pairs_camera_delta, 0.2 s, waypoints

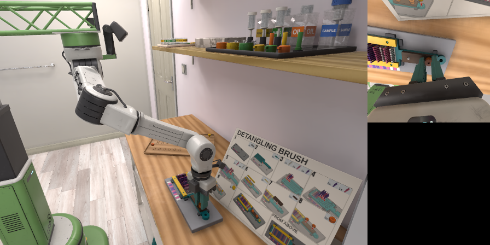R 64 293 760, 3 92 38, 67 26 -69, 18. Base. Camera 620, -4 -92 -38

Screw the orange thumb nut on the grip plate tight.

position x=-6 y=-38 z=+15 rotation rx=-0.1 ry=-4.6 rz=-2.3 grip=-18 | base forward=+0 left=+1 turn_left=+0.0
